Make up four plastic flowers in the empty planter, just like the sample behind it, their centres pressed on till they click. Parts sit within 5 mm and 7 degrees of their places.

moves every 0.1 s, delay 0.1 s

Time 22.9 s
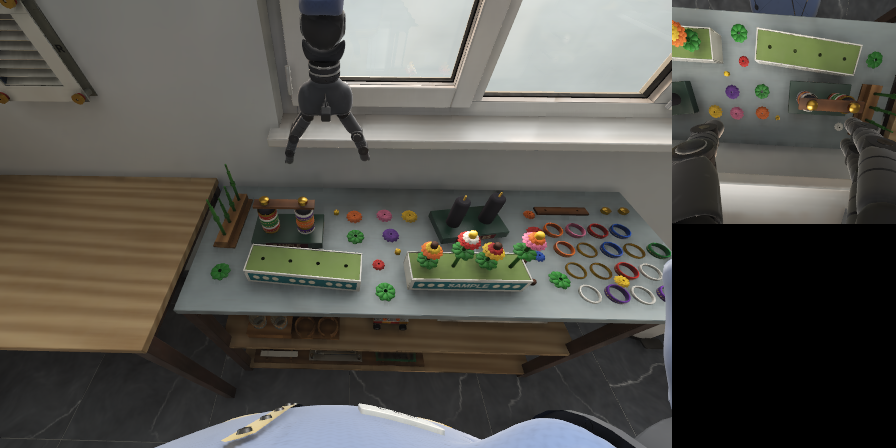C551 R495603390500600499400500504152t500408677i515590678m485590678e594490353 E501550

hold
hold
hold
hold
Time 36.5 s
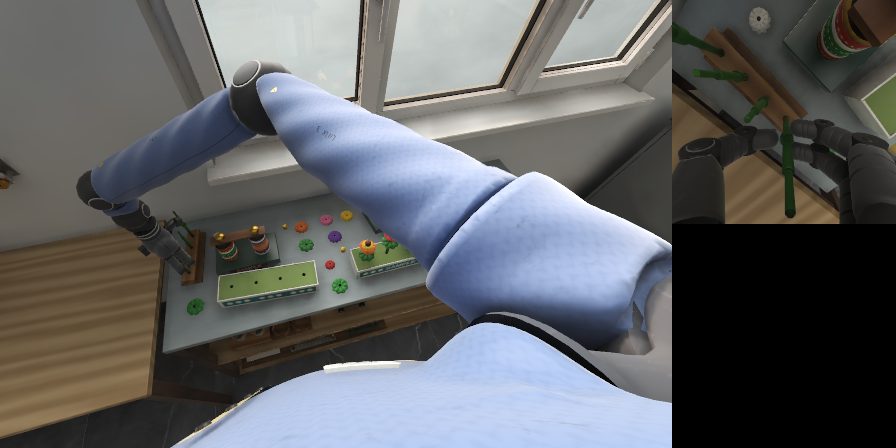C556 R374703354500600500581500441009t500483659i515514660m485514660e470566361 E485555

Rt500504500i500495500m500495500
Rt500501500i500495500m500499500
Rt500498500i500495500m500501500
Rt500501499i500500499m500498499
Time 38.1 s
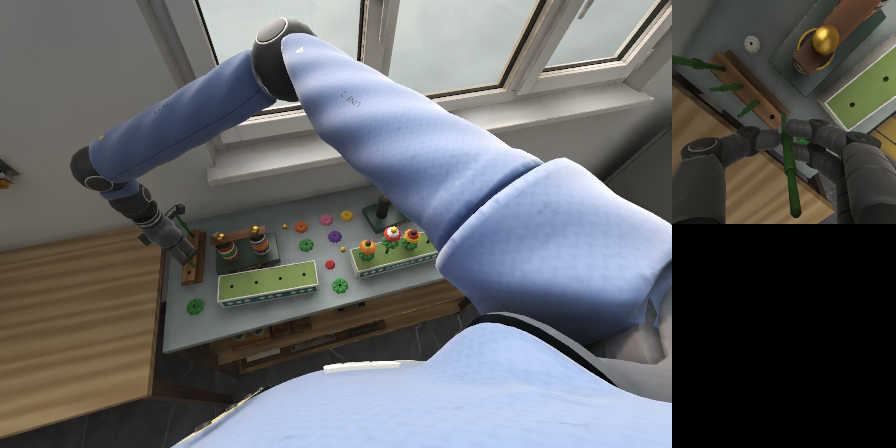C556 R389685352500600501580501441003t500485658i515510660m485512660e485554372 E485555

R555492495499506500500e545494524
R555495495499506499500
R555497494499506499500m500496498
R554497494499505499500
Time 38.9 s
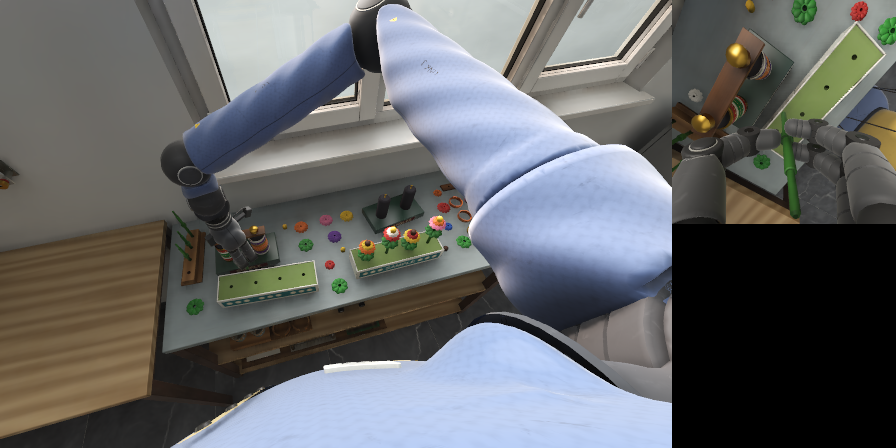C556 R434683348499600501571501429003t500485658i515510660m485512660e524551386 E485555

R554500494499504499500
R553500495500504499500
R552500495500505499500e546499505
R550500495500506499500e546498504
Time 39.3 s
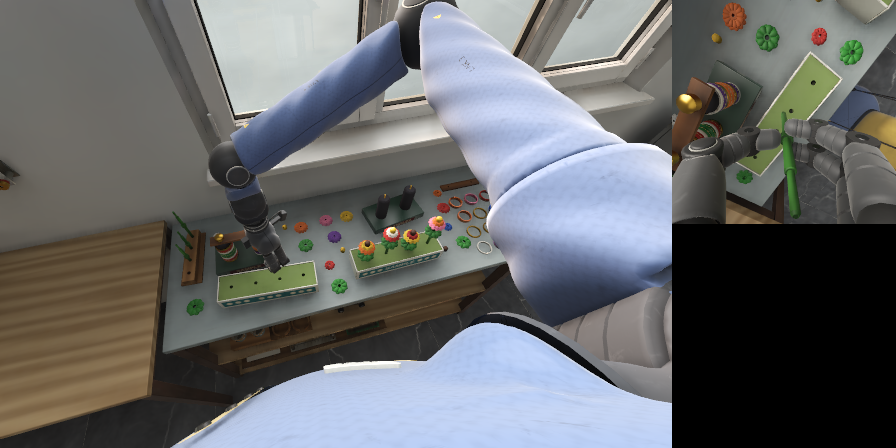C556 R456683346499600500566501425003t500485658i515510660m485512660e543551389 E485555

R543502496e540500502
R531504497e530502501
R517507497
R505508499
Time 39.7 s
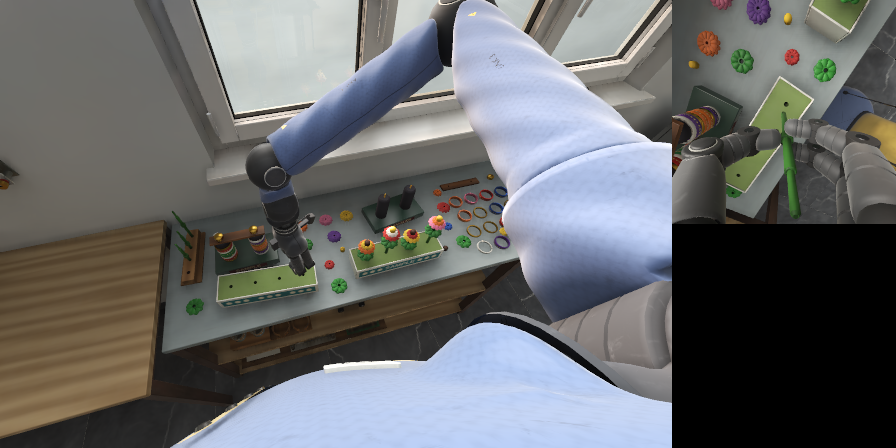C556 R470685345499600500563501423003t500485658i515510660m485512660e555551389 E485555

R500507499
hold
hold
hold
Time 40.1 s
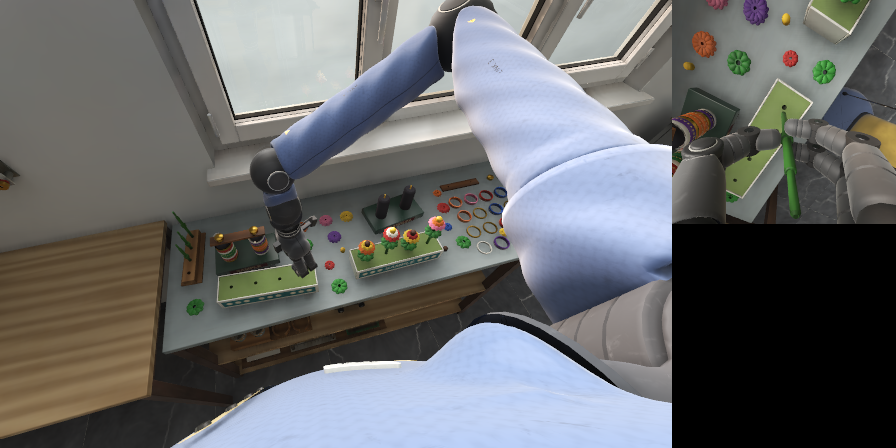C556 R471687345500600500563500423003t500485658i515510660m485512660e556553389 E485555

R500499498
hold
R499500498
R498499498
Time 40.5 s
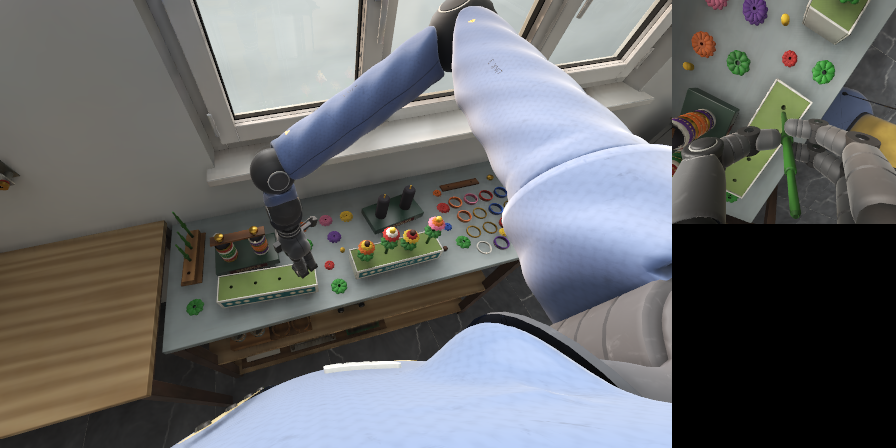C556 R471687345500600500563500423003t500485658i515510660m485512660e555553389 E485555

hold
hold
hold
hold
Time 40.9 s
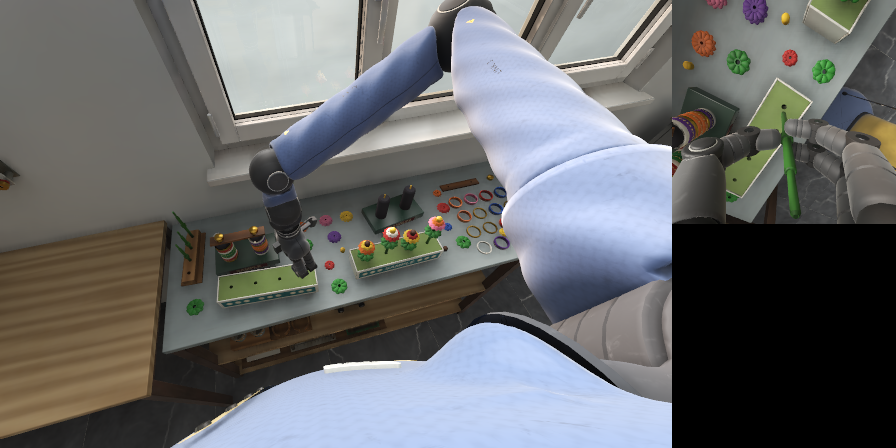C556 R470687344500600500563500423003t500485658i515510660m485512660e555553389 E485555

hold
hold
R503503502
R507507505
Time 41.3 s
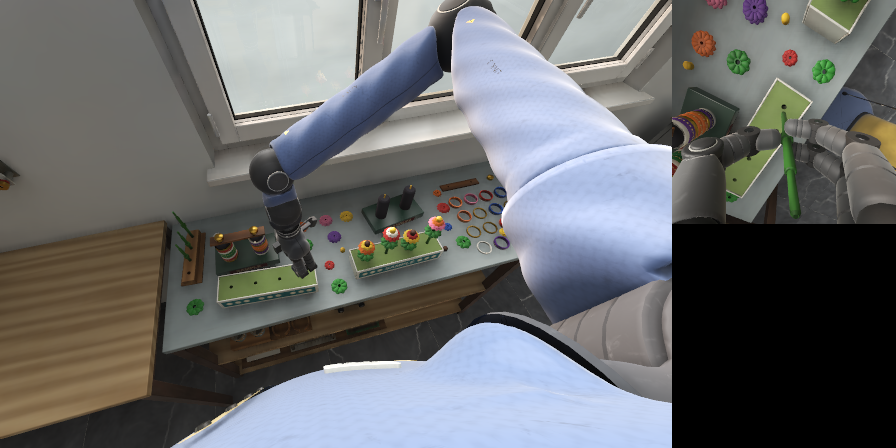C556 R471688345500600500563500423003t500485658i515510660m485512660e556553389 E485555

R506507504
R502503501
R499502499
R498502498
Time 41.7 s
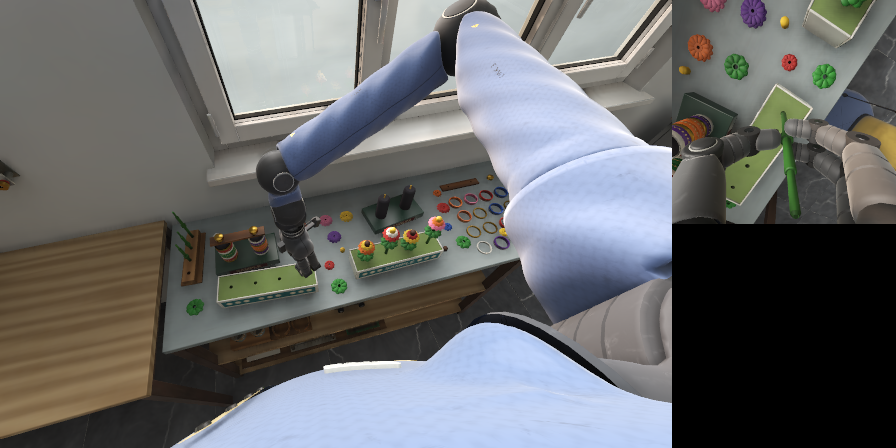C556 R473690346500600500563500423003t500485658i515510660m485512660e558555389 E485555

R498502498
R499502499
hold
R500500499
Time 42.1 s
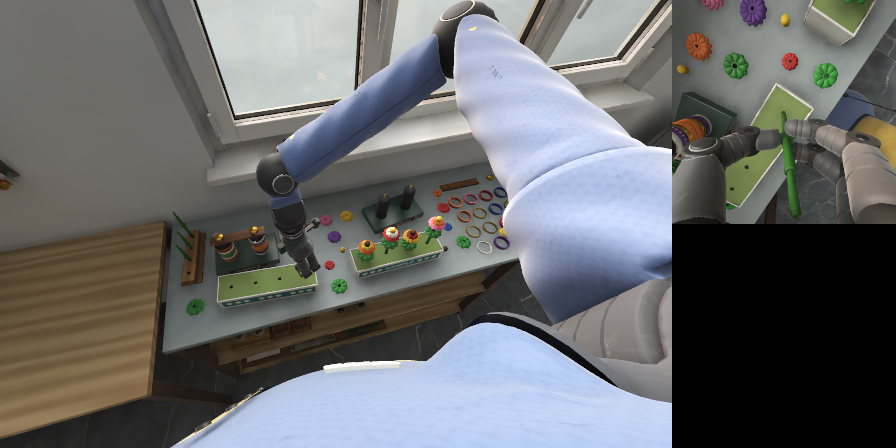C556 R473692346500600500563500423003t500485658i515510660m485512660e558556389 E485555

hold
hold
hold
R499503499
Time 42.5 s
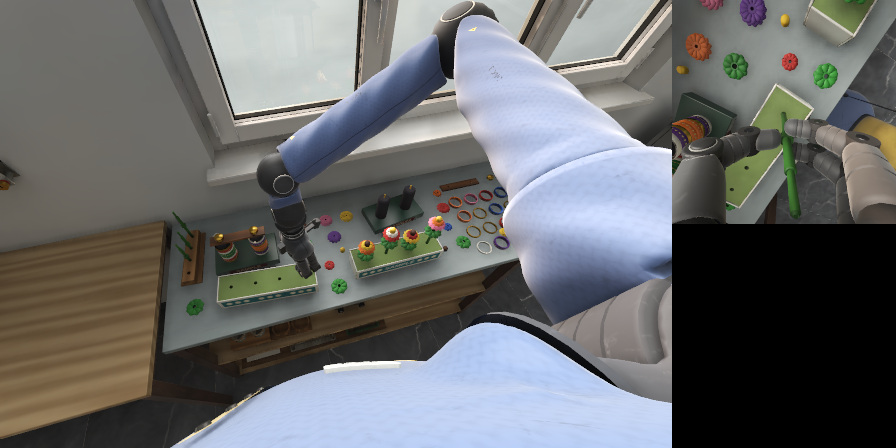C556 R473692346500600500563500423003t500485658i515510660m485512660e558556389 E485555

R499508499
R499511499
R499511500
R499510501
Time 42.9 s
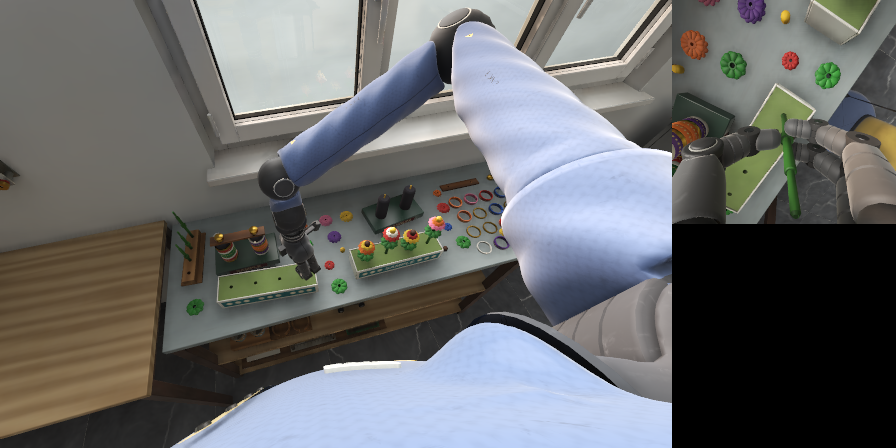C556 R472696346500600500564500423003t500485658i515510660m485512660e557560389 E485555

R498508501
R499505500
hold
hold
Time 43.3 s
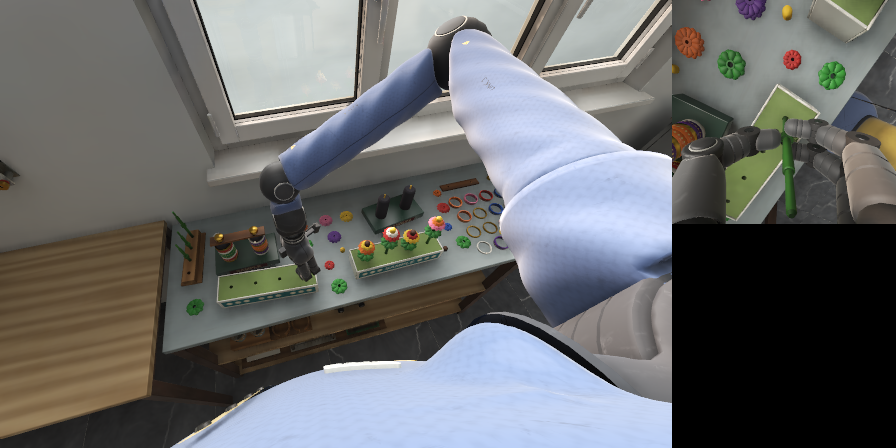C556 R472699347500600500563500423003t500485658i515510659m485512660e557561389 E485555

hold
hold
hold
R499498500
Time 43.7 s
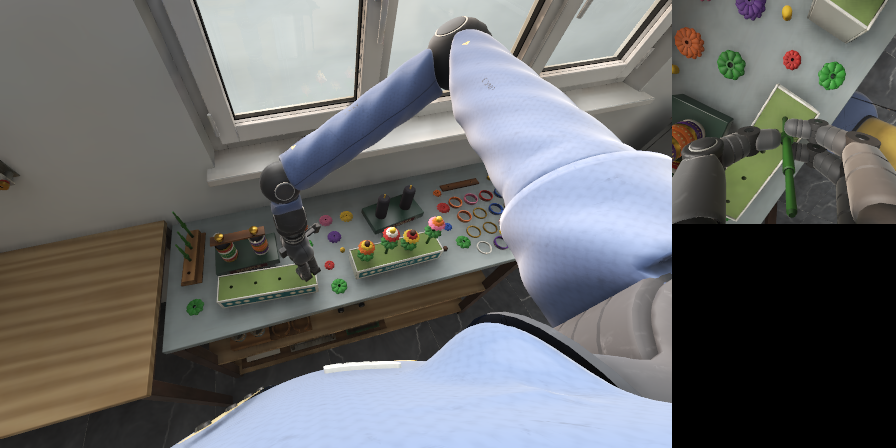C556 R472699347500600500564500423003t500485658i515510659m485512660e557561389 E485555

hold
hold
hold
Rt500501500i500499500m500498499
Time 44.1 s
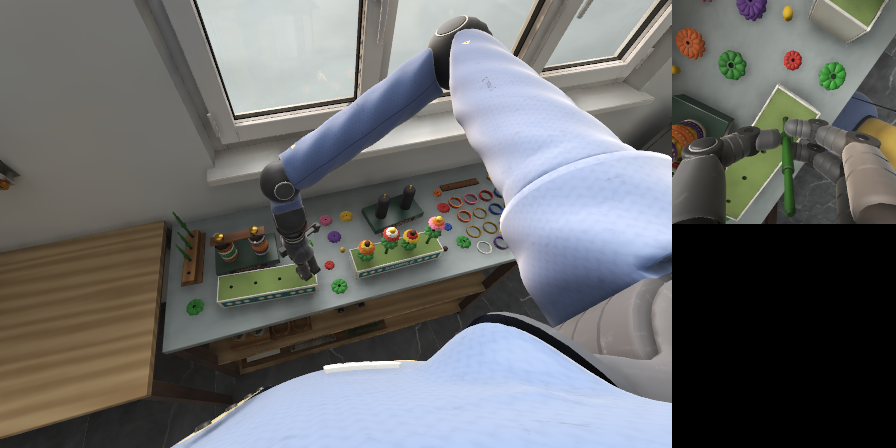C556 R472698347500600500564500423003t500485658i515510659m485512660e557561389 E485555

Rt500500501i500499500m500499500
Rt500498500i500502500m500502500
Rt500497500i500503500m500503500
Rt500496499i500505500m500504500
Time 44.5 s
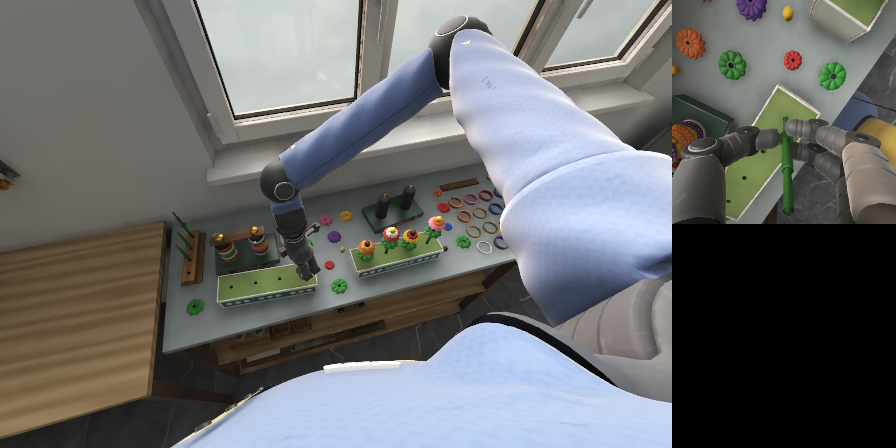C556 R472698347500600500563500423006t500483659i515511660m485513660e557561389 E485555

Rt500494500i500510500m500508500
Ri500510500m500508500
Ri500509500m500507499
Rt500499500i500503501m500502500
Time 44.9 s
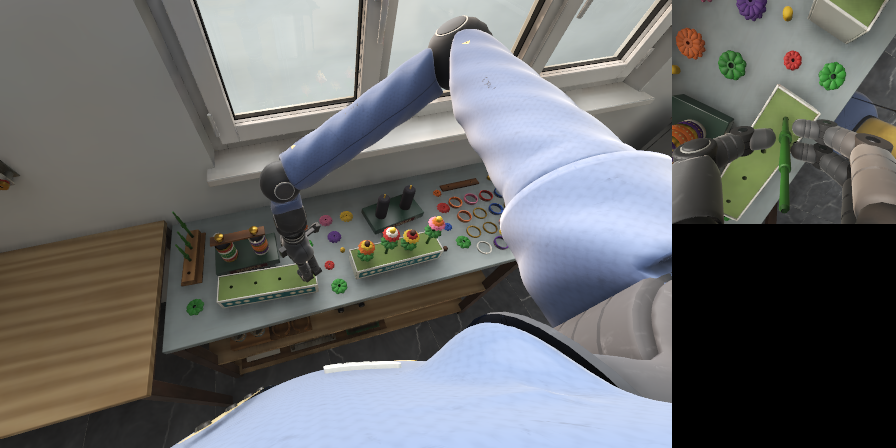C556 R472698347500600500564500423021t500478659i515521660m485521660e557561389 E485555

Ri500499500m500499500
Ri500498500
hold
hold
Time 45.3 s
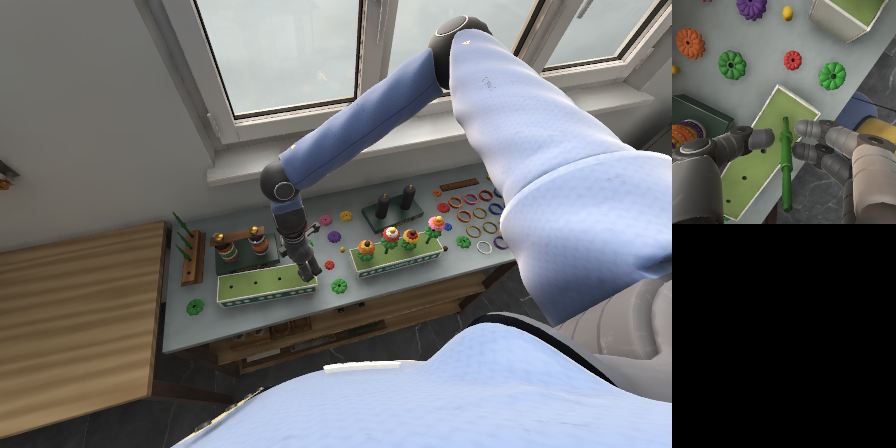C556 R472698347500600500564500423021t500477659i515521660m485521660e557561389 E485555

hold
hold
hold
hold
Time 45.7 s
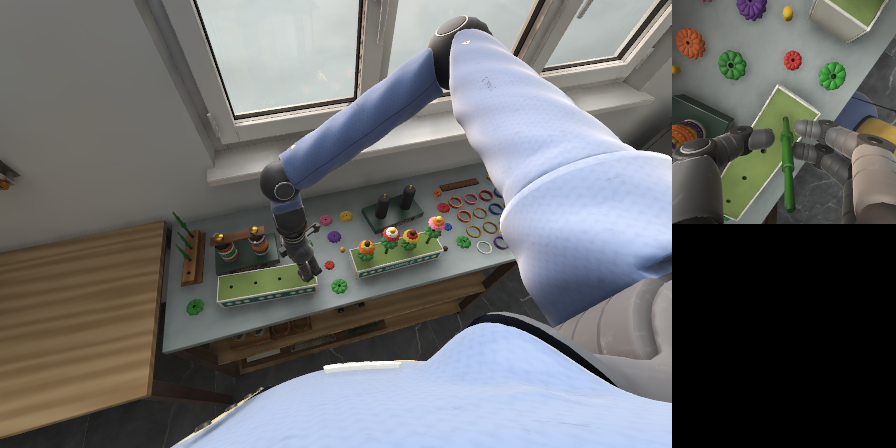C556 R472698347500600500564500423021t500477659i515521660m485521660e557561389 E485555

hold
hold
hold
hold
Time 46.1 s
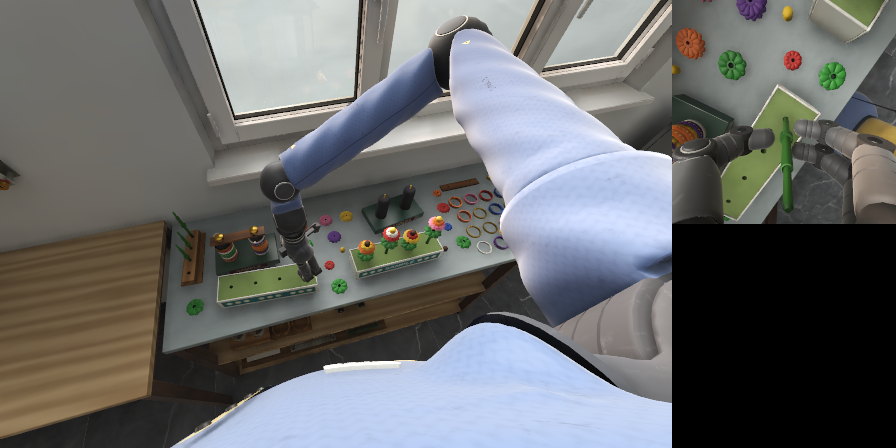C556 R472698347500600500564500423021t500477659i515521660m485521660e557561389 E485555

R499492499t500498500i500502500m500502500e503494501
R499484499e503488501
R499478499t500499500e503484501
R500474498e504480501
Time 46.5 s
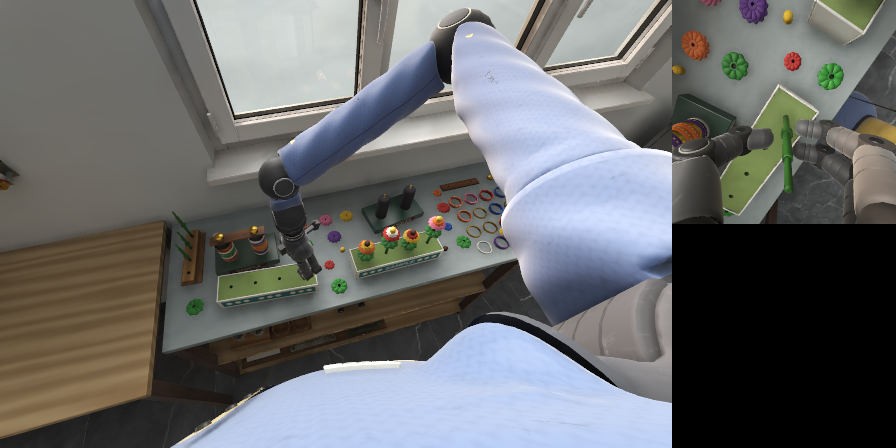C556 R472693347500600500564500423024t500476659i515522660m485522660e557557389 E485555

R500465498
R498454499
R496454499
R492458499
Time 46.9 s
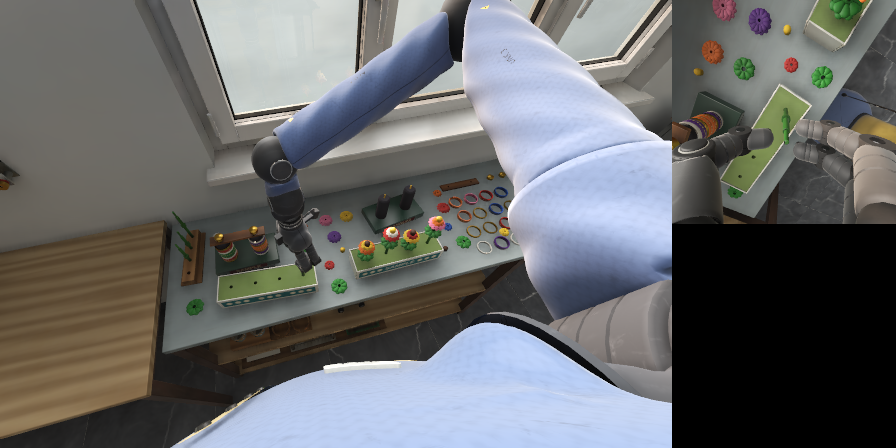C556 R472676347500600500563501423024t500476659i515523660m485522660e559545389 E485555

R484473501499499499500
R474485502499498500500e480489499
R461495504500496500500
R451498506500495500500
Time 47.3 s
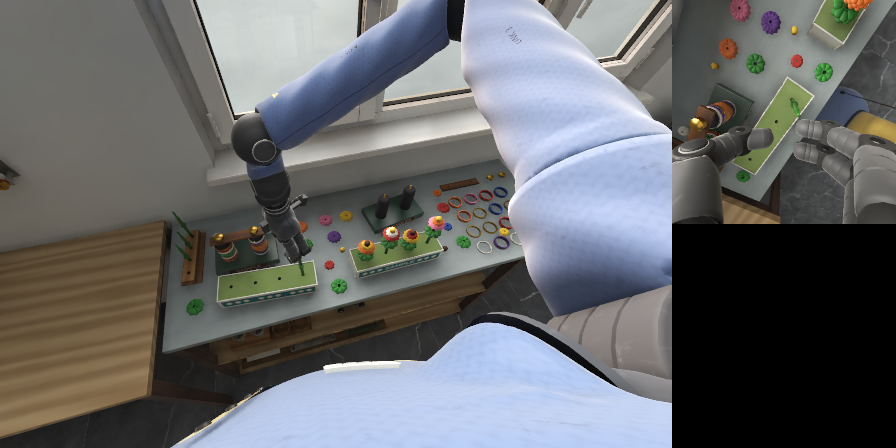C556 R461669349500600500566500425024t500476659i515523660m485523660e550539389 E485555

R444499506500495500500
R442498506500494500500
R442499506501494500500e450501493
R442499506501495501500e452500491
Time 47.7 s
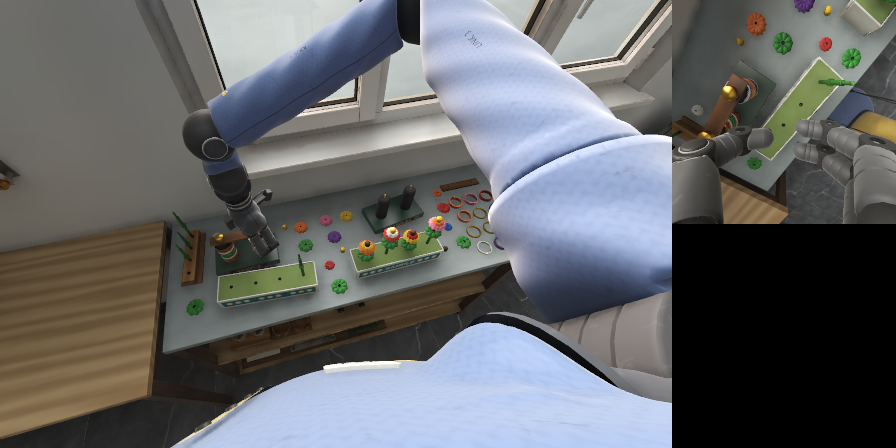C556 R438669352501600499572499430024t500476659i515523660m485523660e530540387 E485555

R443498506501495501500e455501490
R443498507501494501500e454503488
R441498507501494501500e453502486
R441500507501495501500
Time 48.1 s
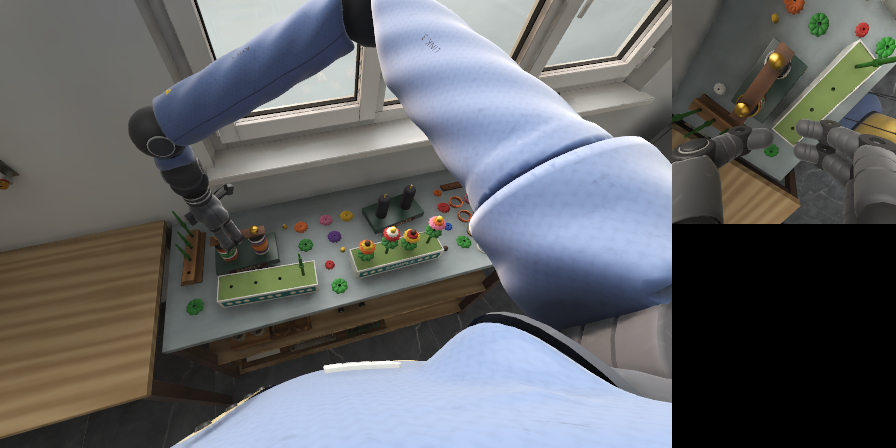C556 R414669356501600500577499436024t500476659i515523660m485523660e509539382 E485555

R442500506501495501500
R442498506501494501500
R443499506501494501500
R442499507500494500500
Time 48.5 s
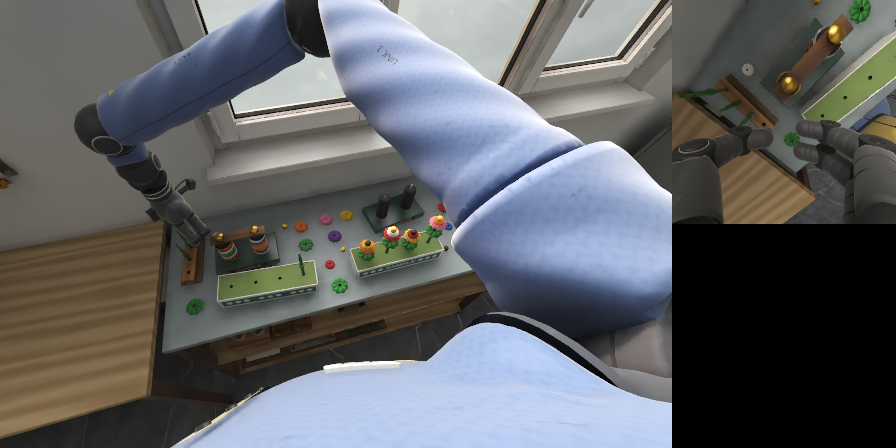C556 R391668359500600499582499443024t500476659i515523660m485523660e490540374 E485555

R446500507501495500500
R453501505501495501500
R467506504
R483512503
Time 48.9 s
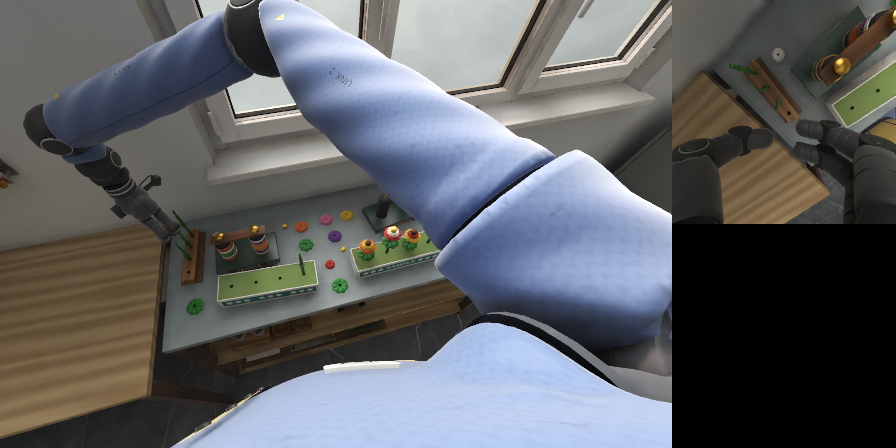C556 R373669362501600499586499448024t500476659i515523660m485522660e475542365 E485555

R495518501e491511495
R499519499e494511497
R501511500e498509500
hold
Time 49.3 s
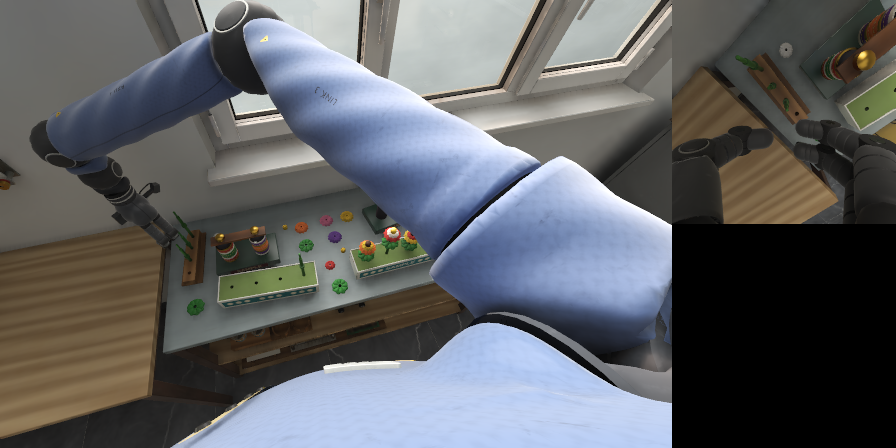C556 R369677363501600499586499448024t500476659i515523660m485523660e469548361 E485555

hold
hold
hold
hold
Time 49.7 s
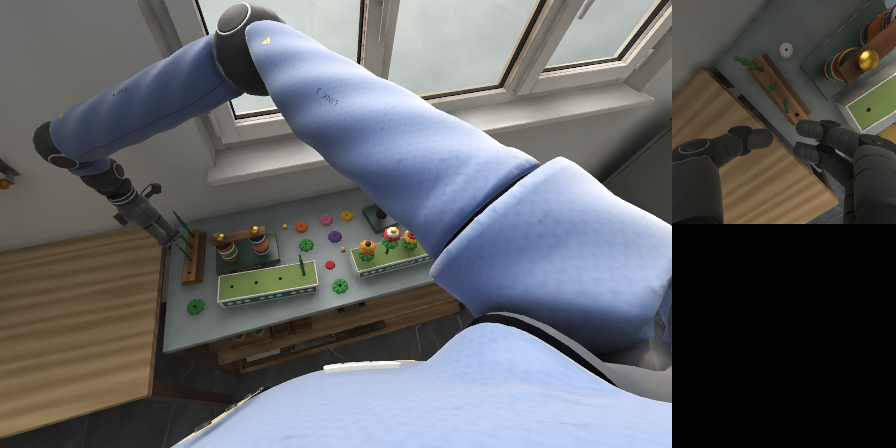C556 R370677363500600500586500448024t500476659i515523660m485523660e470548362 E485555

R501499499
R502499499
hold
hold
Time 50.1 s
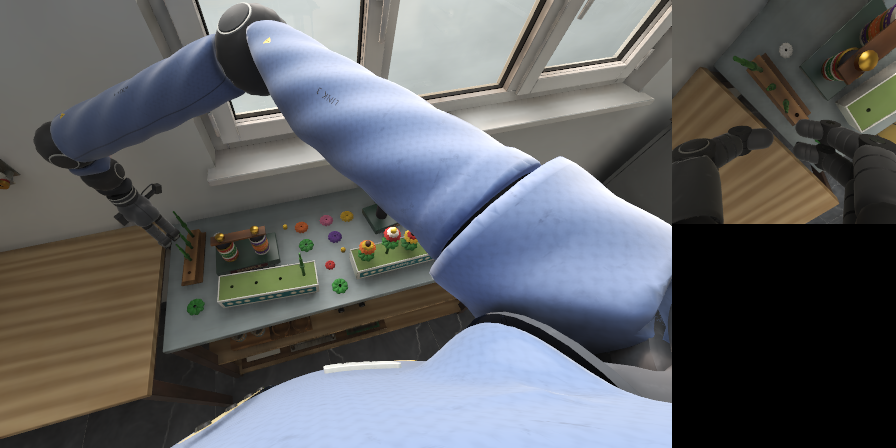C556 R370677363500600500586500448024t500476659i515523660m485523660e470548362 E485555

hold
hold
hold
hold
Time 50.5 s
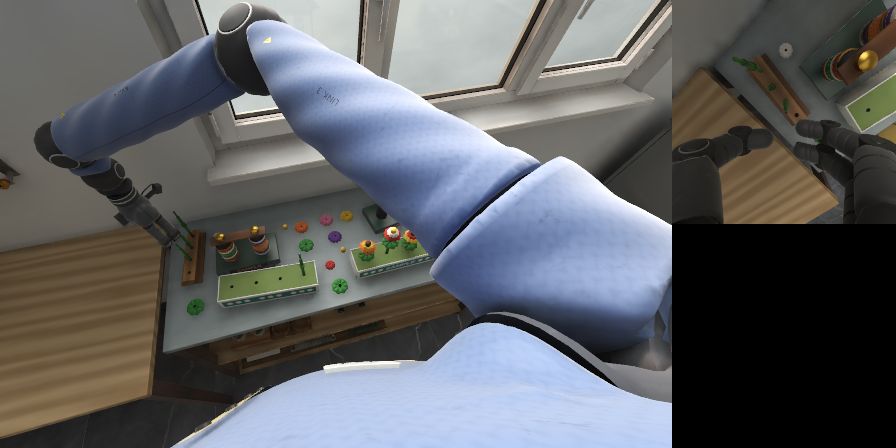C556 R370677363500600500586500448024t500476659i515523660m485523660e470548362 E485555

R504505504
R507512509
R506520508
R503525503
